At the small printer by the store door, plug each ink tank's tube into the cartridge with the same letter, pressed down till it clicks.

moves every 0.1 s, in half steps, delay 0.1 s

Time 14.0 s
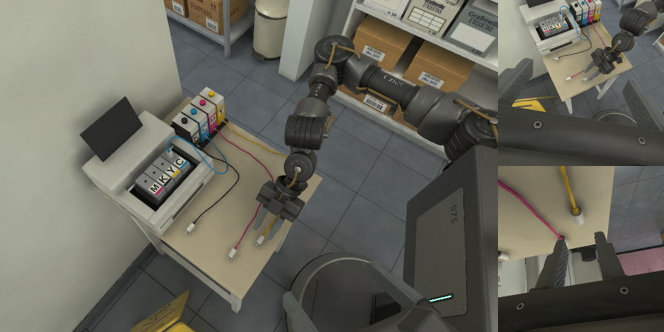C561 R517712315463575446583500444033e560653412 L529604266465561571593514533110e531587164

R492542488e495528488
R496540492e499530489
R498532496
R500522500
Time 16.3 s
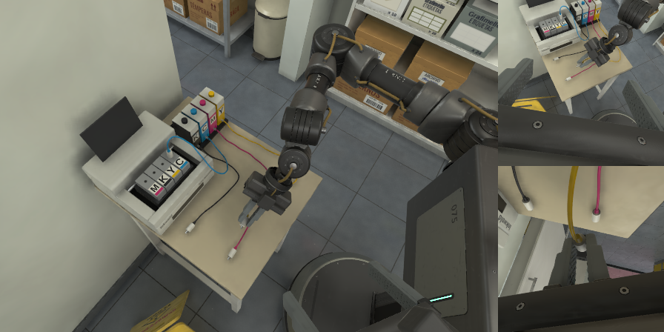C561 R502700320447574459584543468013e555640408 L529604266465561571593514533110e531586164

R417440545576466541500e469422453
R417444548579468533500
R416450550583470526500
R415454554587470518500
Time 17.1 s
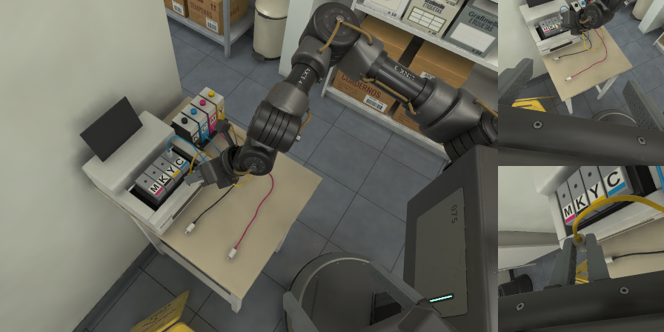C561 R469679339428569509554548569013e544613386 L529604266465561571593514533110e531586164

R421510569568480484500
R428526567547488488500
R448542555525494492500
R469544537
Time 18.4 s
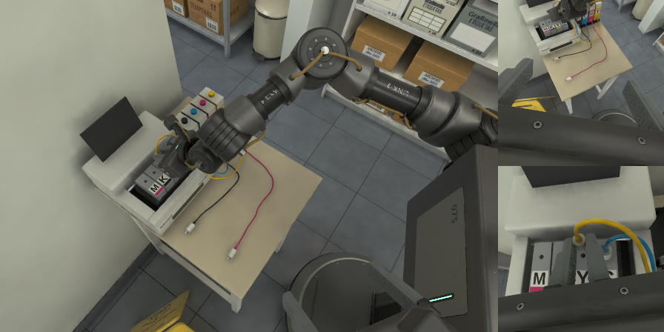C561 R448686357432566533544500590013e537616373 L529604266465561571593514533110e531586164

R501520496
R500520500
R502522501
R500530500e497510495
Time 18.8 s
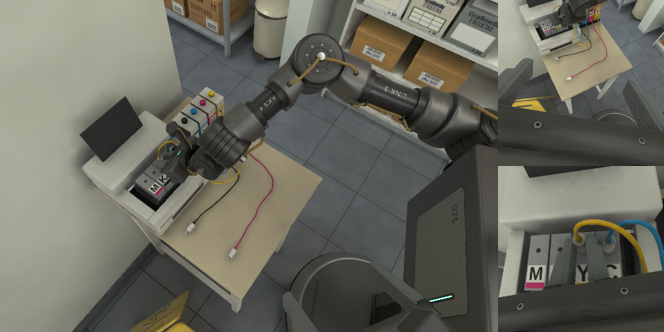C561 R449690356432565533544500590013e536619372 L529604266465561571593514533110e531586164

R500534500e495512493
R500532500e497514497
R500524500
hold
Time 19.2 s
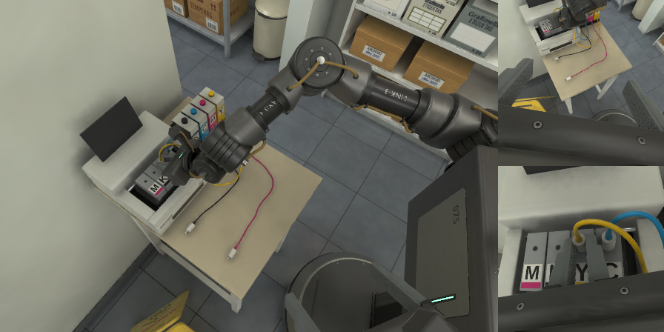C561 R449692356431564534544500590013e536620371 L530604266465561572593514533110e531586164

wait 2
R500512500
R500500500
R500498500
hold
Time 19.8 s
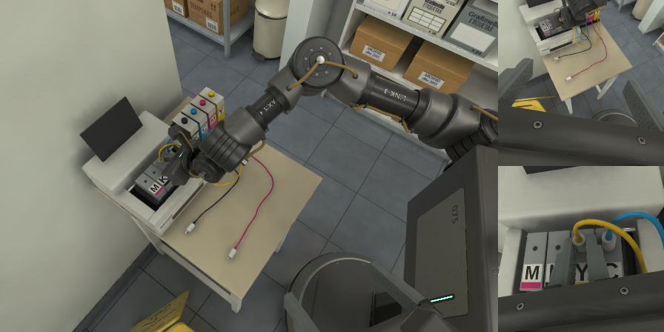C561 R449692356431565533544500590013e536620371 L529604266465561571593514533110e531587164

hold
hold
hold
R501498498500500500510
R501498498500500500506
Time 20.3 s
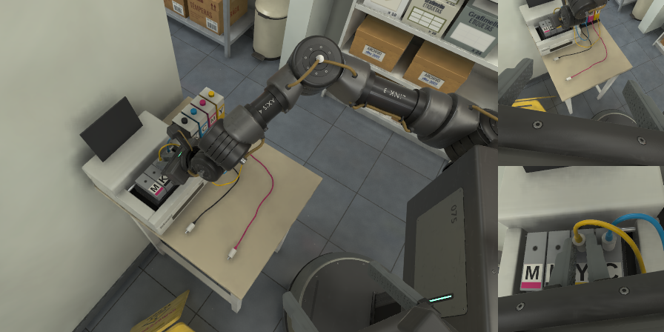C561 R449692356432566533544500590013e536619372 L529604266465561571593514533110e531587164

hold
hold
R510490495
R523472485
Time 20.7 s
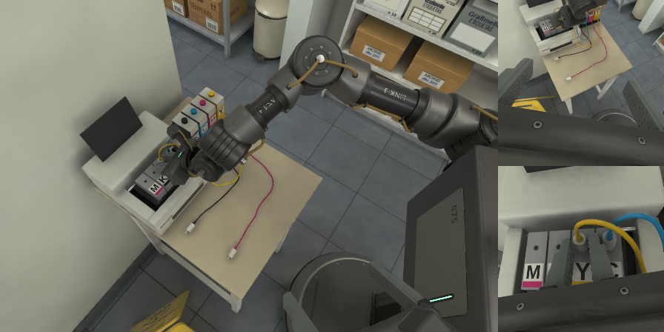C561 R449692356432566533544500590019e536619371 L529604266465561571593514533110e531587164

R540456471485506506500
R553452456456516515500
R558458447431526520521
R555472447418532520500e532504574
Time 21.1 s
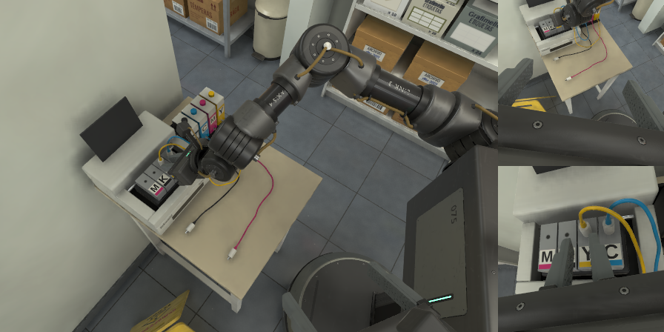C561 R456685350430566528547513587019e539614376 L529604266465561572593514533110e531587164

R549490445409536515500e525522566
R545504441407536508500e525538566
R539518439408536501500e519554555
R533530439407538492500
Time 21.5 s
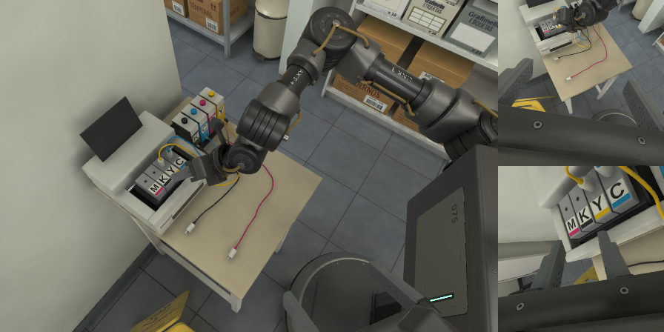C561 R466681339427568504560561551040e544618389 L529604266465561571593514533110e531586164

R524542444409538483500
R516554450413538476500
R509562458414538469500
R504570464417538461500
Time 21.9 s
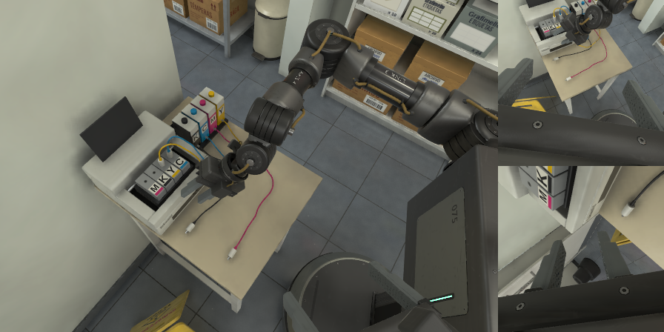C561 R472689328431570480572569491040e547632397 L529604266465561571593514533110e531586164

R501570474424538457500
R500570482429538453500e512576505
R499560489442534457500
R500548494457526464500
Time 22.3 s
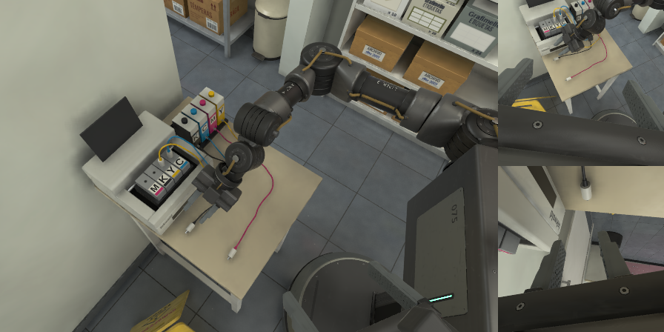C561 R472702322444572459577528443040e549650400 L529604266465561571593514533110e531586164

R501530496474516475500
R501514498
hold
hold
